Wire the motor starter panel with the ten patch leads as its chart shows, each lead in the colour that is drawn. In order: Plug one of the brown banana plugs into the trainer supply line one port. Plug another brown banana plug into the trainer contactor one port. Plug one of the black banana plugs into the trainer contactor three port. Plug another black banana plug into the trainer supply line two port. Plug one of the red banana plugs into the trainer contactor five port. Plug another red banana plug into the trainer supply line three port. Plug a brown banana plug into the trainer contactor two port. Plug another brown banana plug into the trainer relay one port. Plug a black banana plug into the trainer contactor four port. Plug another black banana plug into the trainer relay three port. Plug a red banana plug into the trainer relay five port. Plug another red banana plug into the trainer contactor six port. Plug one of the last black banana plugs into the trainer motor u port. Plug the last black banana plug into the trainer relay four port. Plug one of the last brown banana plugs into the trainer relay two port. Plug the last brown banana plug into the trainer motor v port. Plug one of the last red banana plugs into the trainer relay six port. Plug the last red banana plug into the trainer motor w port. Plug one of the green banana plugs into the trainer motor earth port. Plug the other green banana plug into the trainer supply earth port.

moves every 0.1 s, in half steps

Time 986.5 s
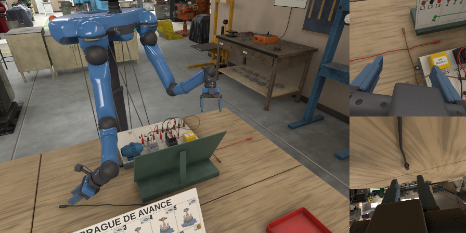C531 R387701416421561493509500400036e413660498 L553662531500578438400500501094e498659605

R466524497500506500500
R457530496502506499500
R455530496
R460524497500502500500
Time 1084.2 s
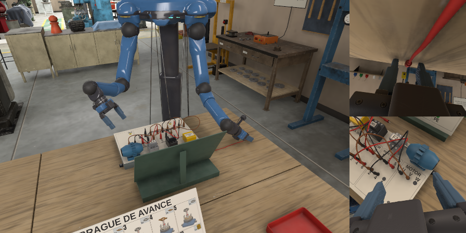C531 R426663506557579477462500407094e415643591 L615711531573561530462500592036e548652586

hold
hold
hold
L498494501
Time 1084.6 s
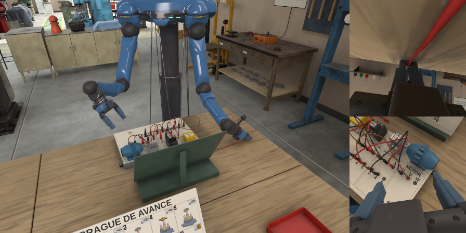C531 R426663506557579477462500407094e415643591 L615711531573561530462500592010e548652586

L491472496496498501500
L476452490491494505500
L450456477476484511500
L423470464459474518500
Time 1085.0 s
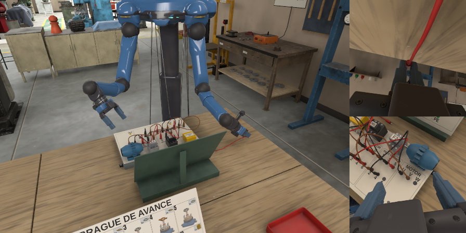C531 R426663506557579477462500407094e415643591 L609703529568567528456507590010e546653588

L407482458453470526500
L397488455455468530500
L392484450455466532500
L389476447456464534500
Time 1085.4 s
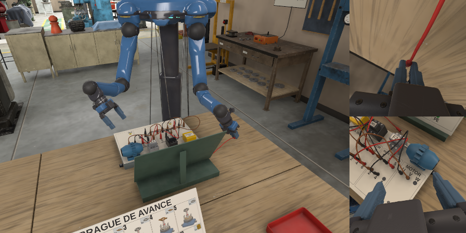C531 R426663506557579477462500407094e415643591 L587699519547587515433524570010e543653588

L387468447460464534500
L387458447462466534500
L389450449464466533500
L390442453468466534500
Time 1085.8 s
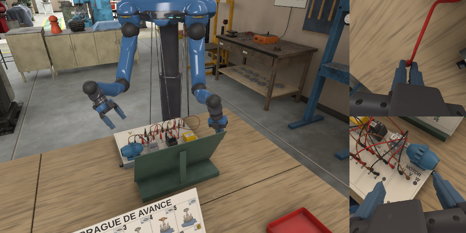C531 R426663506557579477462500407094e415643591 L562690507522597496412522542010e540653586

L392434456473466535500
L394430458473468535500
L398426463475468534500
L399420469479468535500
